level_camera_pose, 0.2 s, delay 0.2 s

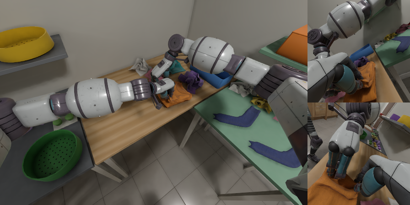R 42 521 560, 7 100 3, -92 8 -38, 1, tips 21 41 154, 31 62 155, 5 64 155. L 88 519 474, 25 93 28, -66 37 -65, 0, tips 20 -45 153, 30 -63 155, 7 -63 155. Base. Head -14 51. Camera 619, 0 78 63, 100 0 0
R511630390507600503408508462001t500500500i500500500m500500500 L522630369525593528434537435000t500500500i500500500m500500500 B500500500 E500500

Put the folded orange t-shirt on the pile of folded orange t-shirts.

R508634389507600503408508462000t504540483i497476488m501488494 L519634367526592529434538435000t506465485i498524488m500512494
